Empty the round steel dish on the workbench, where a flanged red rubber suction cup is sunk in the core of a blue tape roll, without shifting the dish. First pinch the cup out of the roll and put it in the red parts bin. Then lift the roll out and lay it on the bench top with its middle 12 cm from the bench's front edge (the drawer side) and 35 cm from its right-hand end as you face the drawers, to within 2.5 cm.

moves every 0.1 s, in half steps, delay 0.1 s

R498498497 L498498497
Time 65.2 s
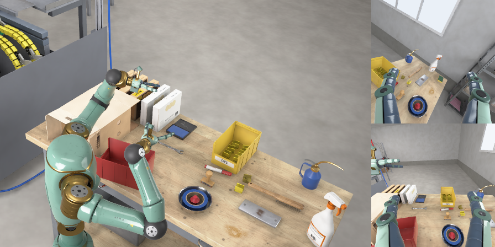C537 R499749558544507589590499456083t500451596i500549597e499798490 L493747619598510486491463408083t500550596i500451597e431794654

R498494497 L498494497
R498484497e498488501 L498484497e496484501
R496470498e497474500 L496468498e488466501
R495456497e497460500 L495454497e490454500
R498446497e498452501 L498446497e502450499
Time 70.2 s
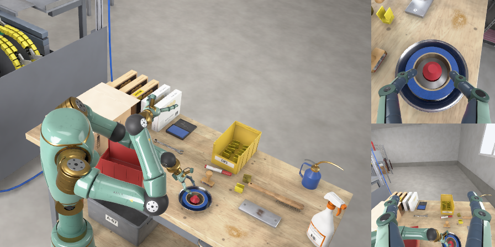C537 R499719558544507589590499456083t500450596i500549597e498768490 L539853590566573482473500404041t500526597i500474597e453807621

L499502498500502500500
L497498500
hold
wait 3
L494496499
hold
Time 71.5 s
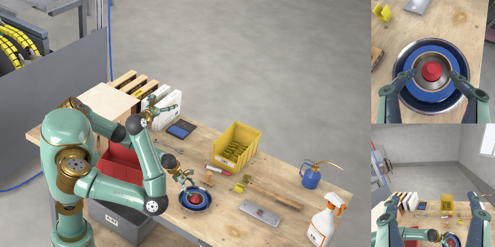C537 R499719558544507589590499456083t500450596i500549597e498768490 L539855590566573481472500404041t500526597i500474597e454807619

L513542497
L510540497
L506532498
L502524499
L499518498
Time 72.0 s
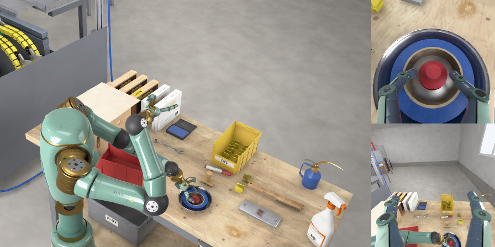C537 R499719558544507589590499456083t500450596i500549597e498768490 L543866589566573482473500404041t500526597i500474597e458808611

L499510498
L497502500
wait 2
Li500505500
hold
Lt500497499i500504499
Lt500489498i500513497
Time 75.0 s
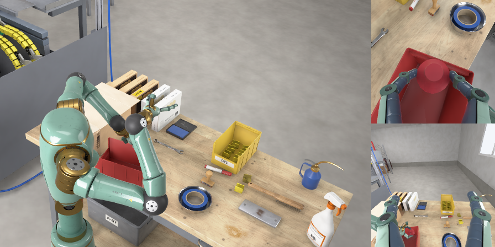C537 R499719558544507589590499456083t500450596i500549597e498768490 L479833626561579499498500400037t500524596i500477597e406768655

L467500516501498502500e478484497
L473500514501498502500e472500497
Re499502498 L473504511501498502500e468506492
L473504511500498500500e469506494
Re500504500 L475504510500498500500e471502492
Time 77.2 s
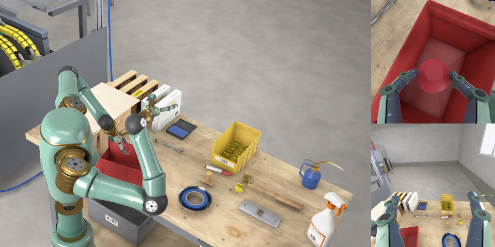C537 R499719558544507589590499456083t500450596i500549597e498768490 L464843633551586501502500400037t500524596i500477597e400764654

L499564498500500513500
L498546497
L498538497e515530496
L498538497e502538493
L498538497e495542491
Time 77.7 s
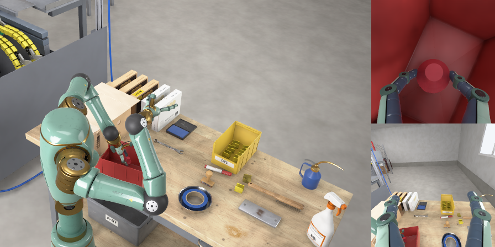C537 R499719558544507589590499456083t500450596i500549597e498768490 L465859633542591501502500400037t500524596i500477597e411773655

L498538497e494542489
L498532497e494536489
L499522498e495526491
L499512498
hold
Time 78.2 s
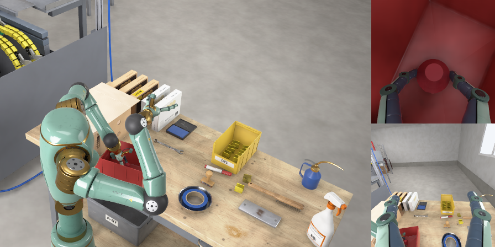C537 R499719558544507589590499456083t500450596i500549597e498768490 L465869633542591501502500400037t500524596i500477597e409782652

hold
hold
R502508503498502501500t500507500i500490500 Lt500496500i500507499
R509520511498502504500t500512500i500488500 Lt500499500i500501500
R520540522496506508500t500511500i500489500 L496498498t500502500i500498500
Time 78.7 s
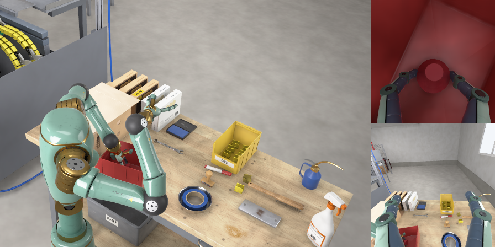C537 R500720559545508589589500455078t500455597i500543598e498768490 L465869633542591501502500400038t500525596i500477597e409783652

R528552529496508511500t500509499i500490499 Lt500504500i500496500
R519536521t500507500i500489500 Le492508496
R505512506t500505500i500489500 Lt500502500i500497500e482514494
Rt500505500i500488500 L498498497e481516492
R496498495498500501500t500506500i500490500 Le480518491
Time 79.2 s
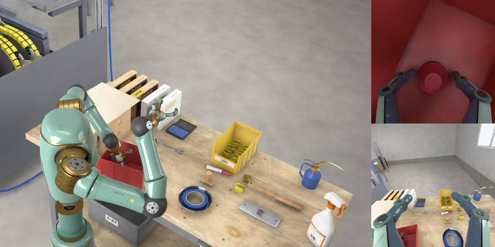C537 R505729564547513587588504452048t500468597i500527597e497774492 L464869633542591501502500400046t500529597i500472597e407784651

Rt500507500i500495500 Le476520489
Rt500508500i500496500 Le473524485
Rt500504500 Le474526483
Rt500505500 Le471528480
Rt500503499i500495498 Le469532474
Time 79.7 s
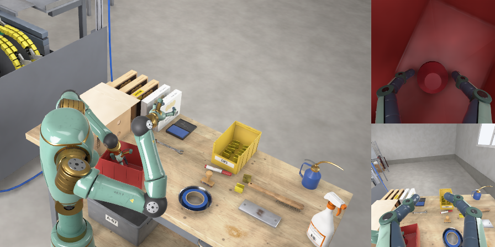C537 R505729564547514587588504452030t500477597i500519597e497774493 L464869633542591501502500400046t500529597i500472597e400789648

Rt500509498i500488496 Le467538468
Rt500502500i500501500 Le467542462
Le468546456
Le470548450
Le475550443
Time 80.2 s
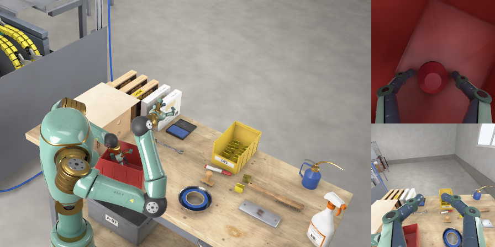C537 R504729564547514587588504452023t500482596i500516596e497774492 L464869633542591501502500400046t500529597i500472597e391799639

R498500497 Le480552436
R511526511497504505500 L499490498e487534454
R532558534493510513500 L499478498e493508485
R543578548491514520500 L499458498
R543584551487516523500 L500434500
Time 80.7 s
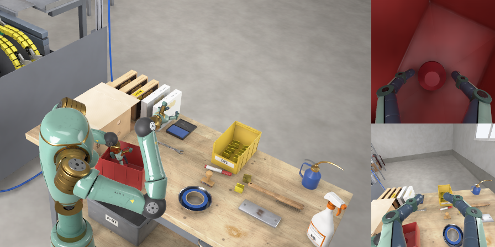C537 R509737569550520584585508448025t500482596i500518597e497777494 L464866633542591501502500400046t500529597i500472597e386809627

R540586547487516523500 L499414498502498499500
R540586545487516523500 L496402498502494496500
R540584545489518524500 L487398506505488493500e475474507
R542584546487516523500 L476402514505482491500
R542586546489516521500 L458414528507478489500
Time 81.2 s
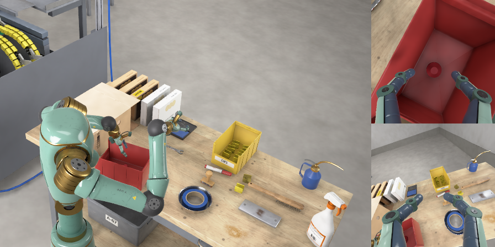C537 R521761582556541572572519434025t500482596i500518597e495785504 L463842635545589506509502400046t500529597i500472597e381801632

R540584545491516520500e493514539 L443430540507478489500
R538580541489514519500 L432440549507478489500e443494441
R537572537491510515500 L429444551508476488500e457522419
R527556527494508512500 L430446553508474488500e475536417
R516534518 L430446553508474488500e483526434
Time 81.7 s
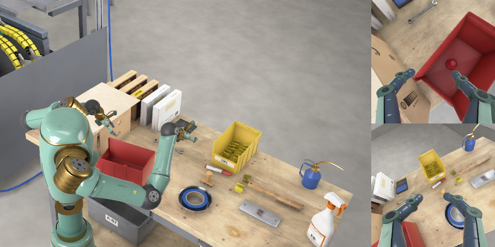C537 R532783594555557561560524424025t500482596i500518597e493789514 L447824648551583522531507405046t500529597i500472597e367798619

R507516509500502503500 L427446553510474490500e492520448
L427448553510474490500e496516460
R499498496 L430448553510474487500e495504474
L430448553510474487500e489494486
L427446553508474488500e489490493
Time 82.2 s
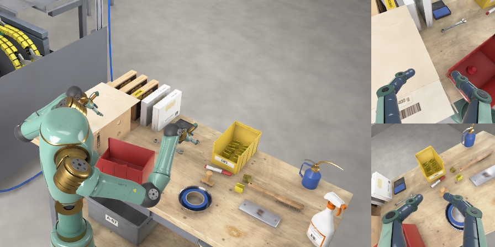C537 R534787596555559560558524423025t500482596i500518597e492790517 L428810663552575541553509416046t500529597i500472597e364803605

L427446553508474488500
L430446553510474487500
L431444552510474487500
L434440549510474487500e509502524
L438434547508472488500e513504533
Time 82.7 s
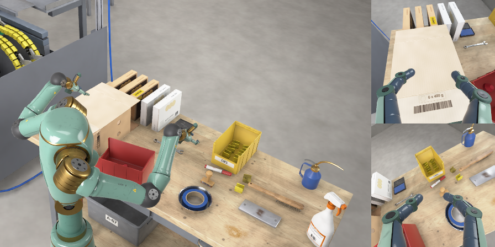C537 R534787596555559560558524423025t500482596i500518597e492790517 L409795678548565559573508432046t500529597i500472597e362800605

L442426543508474488500e506488536
L447420537508476488500e496472537
L454414532508476488500e501472543
R498498497 L460408527507476489500e512474554
L468410520505480491500e511468553
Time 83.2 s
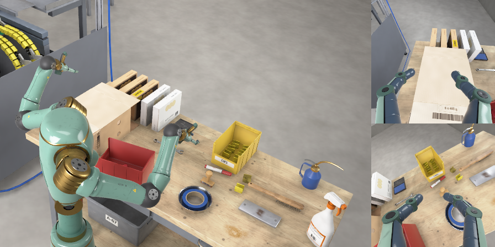C537 R534787596555559560558524423025t500482596i500518597e493790517 L395774690539555574588503452046t500529597i500472597e363796615

L477418516507484492500e509464547
L483436508506488495500e511474540
L488458504503492498500e514486530
L493478501e509492518
hold
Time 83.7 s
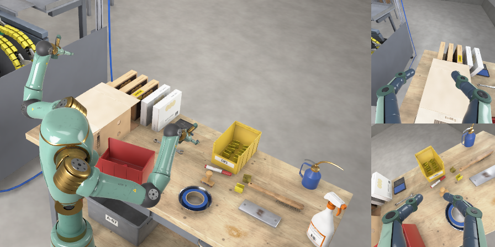C537 R534787596555559560558524423025t500482596i500518597e493790517 L390757694533550580593500462046t500529597i500472597e366789627

hold
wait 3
R496498495
hold
R498496494
hold
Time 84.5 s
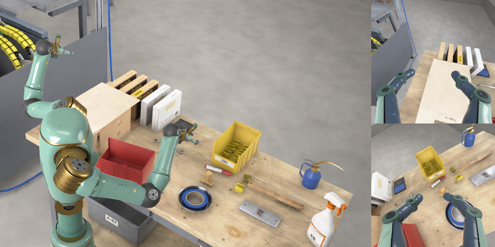C537 R534787596555559560558524423025t500482596i500518597e493790517 L390757694533550580593500462046t500529597i500472597e367789627

R498498497
R498500497
R498504497e495512509 L498504497
R498512497e491528515 L498512497e491508492
R498524497e490540516 L498522497e486514488
R498530497e491548517 L498530497e487522490
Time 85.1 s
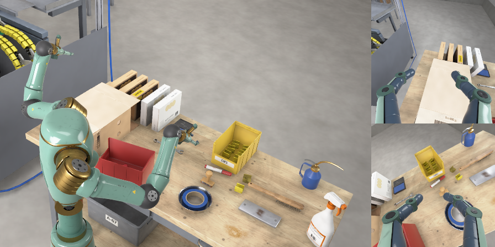C537 R534788596555559560558524423025t500482596i500518597e492793518 L390759694533550580593500462046t500529597i500472597e366790627

R499538498e491554517 L498538497e490530490
R499546498e490558516 L499544498e491536489
R499552496e486562514 L500550497e492540486
R498546497500500500500e490554513 L499546496e494538489
R498540497e493548511 L498540497e495536494
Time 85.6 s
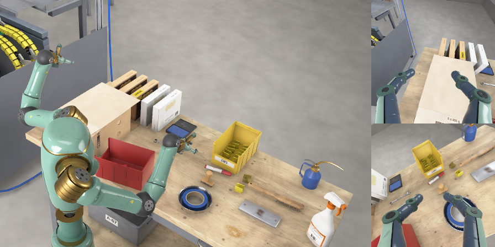C537 R534800596555559560558524423025t500482596i500518597e488808521 L390770694533550580593500462046t500529597i500472597e363798623

R498538497e495546509 L498538497e496534495
R498536497e496544511 L498536497e496534495
R499538498e495546509 L498536497e496534495
R499538498e497546510 L498536497e496534495
R498538497e497548510 L499540496e496536495
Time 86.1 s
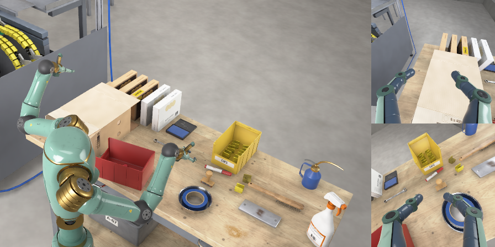C537 R534811596555559560558524423025t500482596i500518597e487821524 L390781694533550580593500462046t500529597i500472597e362808622

R498540497e495550509 L499542496e498538494
R498540497e495548509 L498540497e499536496
R499538496e496544508 L498536497e498534497
R500536497e497544510 L498536497e498532497
R499540498e496546511 L499540498e499534496
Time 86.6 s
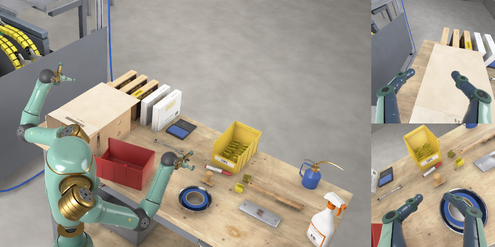C537 R534822595555559560558524422025t500482596i500518597e486835526 L390792694533550580593500462046t500529597i500472597e361818620

R498540497e496546508 L499538498e499534496
R498538497e496546508 L498538497e499534496
R498536497e497544510 L499536496e499534496
R499538498e496544511 L499538496e499534496
R499538498e496544511 L498538497e498534494
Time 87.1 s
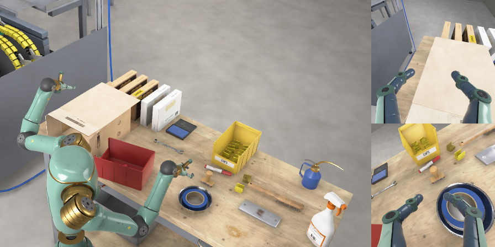C537 R534833595555559560558524422025t500482596i500518597e485847528 L390803694533550580593500462046t500529597i500472597e360827619

R498538497e496546511 L498538497e498532494
R498538497e496546511 L499538498e499532496
R499538498e496546511 L499538498e499532496
R499540498e494548512 L498540497e499534493
R499538496e493548513 L498540497e498532491
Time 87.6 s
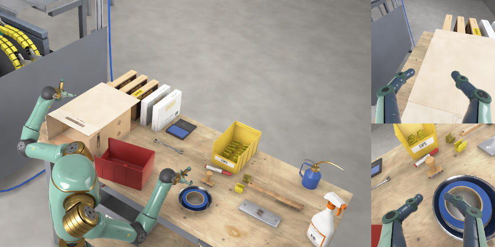C537 R534844596554559560558524423025t500482596i500518597e483860530 L390814694533550580593500462046t500529597i500472597e360836617

R498536497e492546516 L498536497e497528492
R498530497e495542517 L498530497e498526494
R498522497e496534518 L498522497e499520496
R499512498e492522519 L498514497e496508495
Re491510515 Le495498494
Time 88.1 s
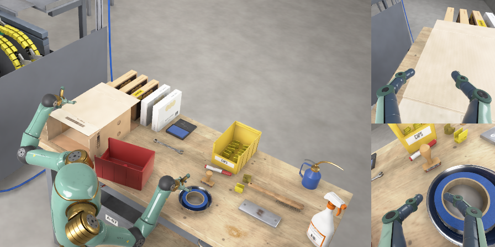C537 R534853595555559560558524423025t500482596i500518597e482872534 L390824694533550580593500462046t500529597i500472597e359843615

R498500497
hold
hold
hold
R501508502
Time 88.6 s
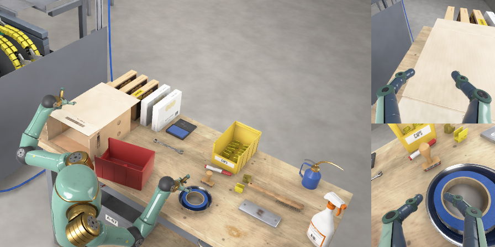C537 R534854595555559560558524423025t500482596i500518597e481873536 L390824694533550580593500462046t500529597i500472597e358843614

R507518505e504502489
R512530508e509502483
R514540512e504504486
R510540510
R505534503
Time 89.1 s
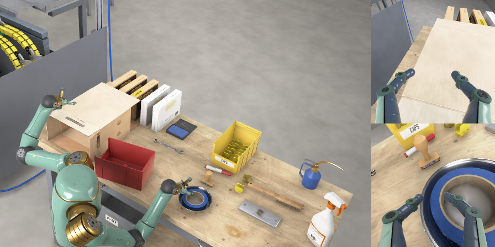C537 R537861598555559560558524422025t500482596i500518597e482874533 L390824694533550580593500462046t500529597i500472597e358843614

R503528498
R501524494
R501518494
R502512493
hold
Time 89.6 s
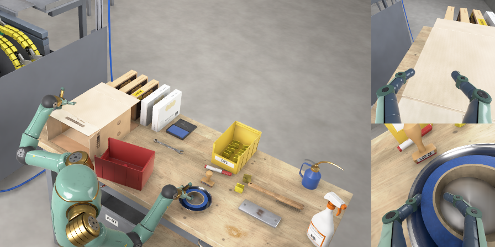C537 R538868598555559560558524423025t500482596i500518597e480876532 L390824694533550580593500462046t500529597i500472597e358843614

R499502496
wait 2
Rt500505500i500495500
Rt500501500
Rt500499500i500495500
Rt500498500i500495500
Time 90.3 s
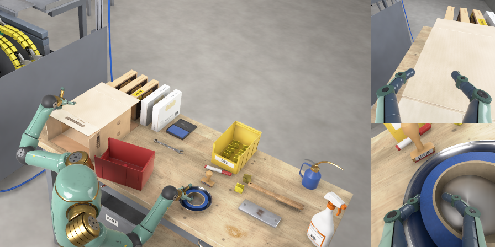C537 R538869598554559560558524423020t500484597i500515597e479877531 L390824694533550580593500462046t500529597i500472597e358843614

Ri500495500
Ri500495500
Ri500495500
Ri500495500
Rt500505499i500493497
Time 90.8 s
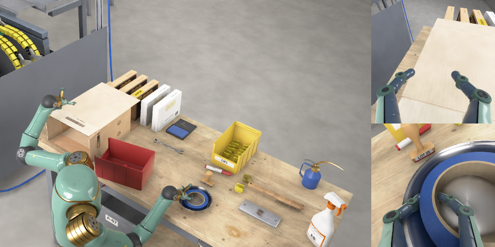C537 R538869597555559560558524422016t500482596i500509597e479877531 L390824694533550580593500462046t500529597i500472597e358843614

Rt500514495i500483490
R499496498t500517493i500480487
R499484498i500481488
R499472498499500498500i500480488
R497458500491500495500t500515494
R496448501483500491500
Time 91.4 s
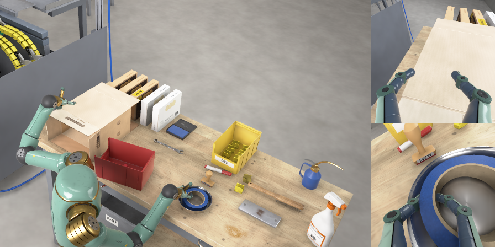C537 R538866598555559559558524422011t500485596i500507596e480876532 L390824694533550580593500462046t500529597i500472597e358843614

R496448501477500487500t500515494i500477485
R497456500475500484500t500518492i500473481
R497466500480500488500t500521490i500470477
R497476500489500493500t500523487i500468472
R497486500495500497500t500526485i500466468
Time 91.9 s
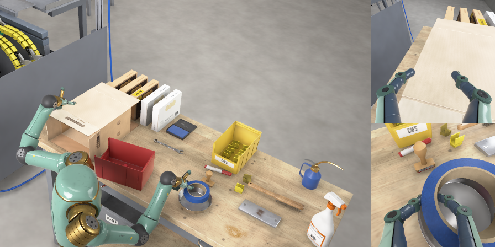C537 R538855598561563548560502420010t500486595i500507596e486867536 L390824694533550580593500462046t500529597i500472597e358843614

R498496497t500527482i500464462
Rt500527483
hold
R500498497
R508498491
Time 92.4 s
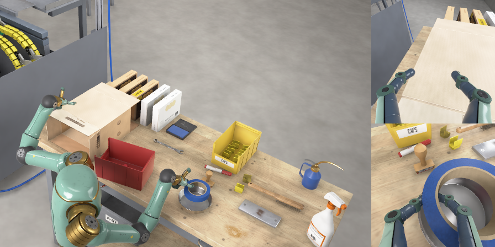C537 R538854598562563546560500420010t500487595i500507597e486866536 L390824694533550580593500462046t500529597i500472597e358843614

R522498483
R542500469
R562500456
R576500445502498499500e530482464
R584502439e533476461
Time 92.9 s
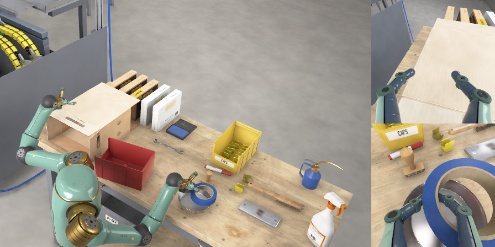C537 R547854592562563546560500420010t500487595i500507597e489865533 L390824694533550580593500462046t500529597i500472597e358843614

R588502438
R588504438
R585510440
R581520444
R565538453502500499500
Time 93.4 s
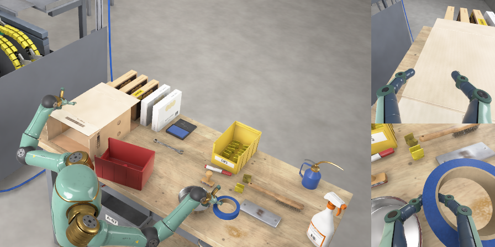C537 R571856576562563547561500420009t500487595i500507597e497857524 L390824694533550580593500462046t500529597i500472597e358843614

R547552463
R528554478
R511548489
R502536496
R500524497
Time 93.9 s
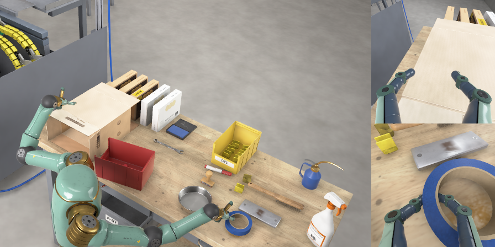C537 R582869568562562547561500420009t500487595i500507597e499854523 L390824694533550580593500462046t500529597i500472597e358843614

R498512497t500526484i500464460
hold
R498498497
hold
Rt500521490i500468473
Rt500507497i500487493
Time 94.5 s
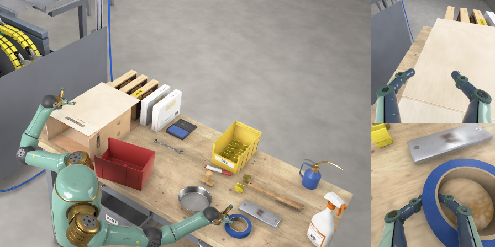C537 R583872568562562547561500420010t500487595i500507596e499854523 L390824694533550580593500462046t500529597i500472597e358843614

Rt500499500i500501500
Rt500497500i500503500
Rt500496500i500504500
Rt500489501i500515499
Ri500513500
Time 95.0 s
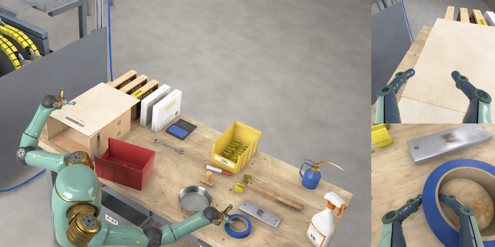C537 R583872568562563547561500420016t500483595i500511597e499854523 L390824694533550580593500462046t500529597i500472597e358843614

Rt500497501i500509500
Ri500503500
R498488497
R493476495
R486458488
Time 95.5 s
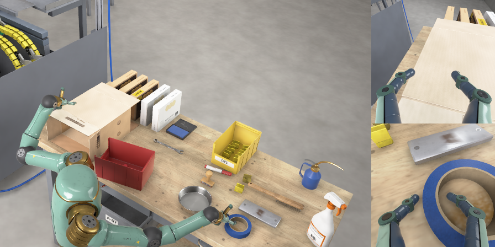C537 R583871568562562547561500420034t500477596i500522597e499854523 L390824694533550580593500462046t500529597i500472597e358843614

R478442482
R463430473
R453428463
R453436463e501512466
R460444468
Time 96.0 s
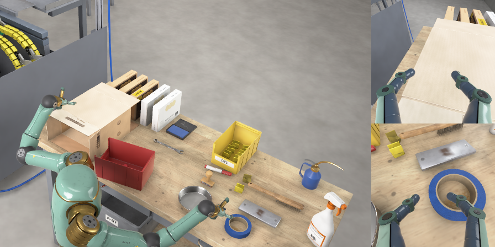C537 R575856563562562547560500420034t500477596i500522597e498858517 L390824694533550580593500462046t500529597i500472597e358843614

R470460478
R482476486
R491488492
hold
hold
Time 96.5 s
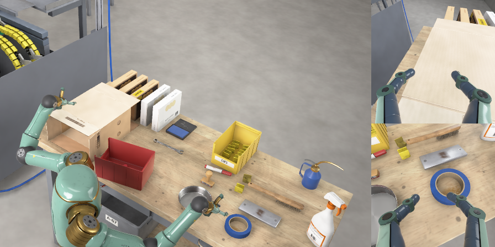C537 R569847558562562547561500420034t500477596i500522597e499859513 L390824694533550580593500462046t500529597i500472597e358843614

hold
hold
hold
hold
hold
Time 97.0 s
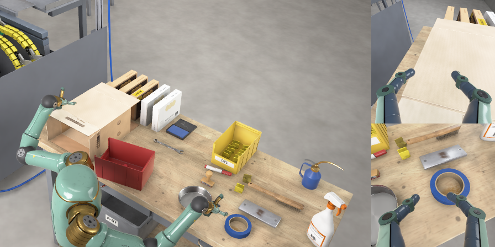C537 R569847558562562547561500420034t500477596i500522597e499859513 L390824694533550580593500462046t500529597i500472597e358843614

hold
hold
hold
hold
hold
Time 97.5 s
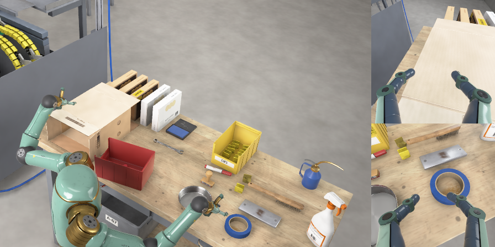C537 R569847558562562547561500420034t500477596i500522597e499859513 L390824694533550580593500462046t500529597i500472597e358843614

done
